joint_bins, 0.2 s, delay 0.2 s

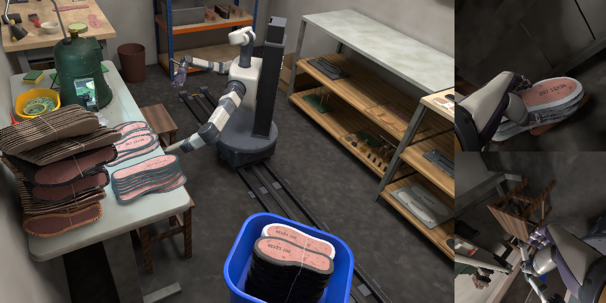R joints 43 39 -38 105 -71 61 -55, 519 -25 532, -3 95 31, 11 31 -94, 47, tips 15 16 124, 21 78 125, 4 77 125, -12 78 122, -27 80 110. L joints 52 82 -91 84 0 -36 114, 512 669 256, 29 24 -93, -70 -60 -38, 70, tips 15 -7 125, 22 -90 127, 4 -93 126, -13 -92 122, -28 -101 104. Torso joints 137. Base. Camera -209 1945 1706, 12 -75 -65, -97 -21 6

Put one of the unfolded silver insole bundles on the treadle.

128 128 128 128 128 128 128 125 128 128 128 128 128 128 128 128 128 128 128 128 128 128 128 121 110 130 97 118 141 140 61 128 128 128 128 128 128 128 128 128 129 127 128 128 130 129 128 128 128 128
